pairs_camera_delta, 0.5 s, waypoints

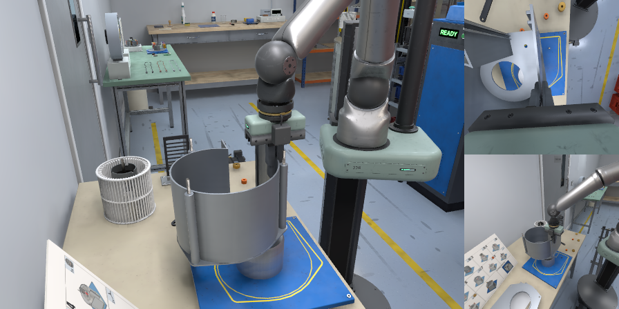R 87 34 781, 3 90 43, 97 -13 21, 3. Base. Camera 586, -2 -91 -42

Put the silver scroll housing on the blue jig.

position x=+83 y=-4 z=+3 rotation rx=-0.9 ry=-0.7 rz=+2.1 grip=-3 | base forward=+0 left=+0 turn_left=+0.0
